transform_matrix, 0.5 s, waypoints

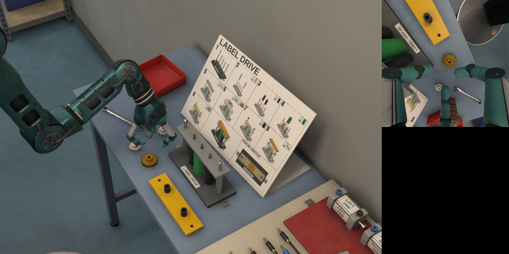R 448 -28 108, -1 -1 -100, -44 90 0, 46, tips 0 -38 145, 25 14 137, -23 13 137. Base. Camera -37 -922 1263, 39 56 -74, 82 -57 1
matrix: -0.896 -0.444 -0.006 0.448 -0.444 0.896 -0.008 -0.028 0.009 -0.005 -1.000 0.108; gripper: 0.046; thumb: 0.000 -0.038 0.145; index: 0.025 0.014 0.137; middle: -0.023 0.013 0.137
base: 0.000 0.000 0.000

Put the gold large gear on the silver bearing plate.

matrix: -0.896 -0.443 0.000 0.439 -0.443 0.896 -0.001 -0.017 0.000 -0.001 -1.000 0.040; gripper: 0.029; thumb: 0.000 -0.025 0.136; index: 0.019 0.011 0.136; middle: -0.019 0.011 0.136
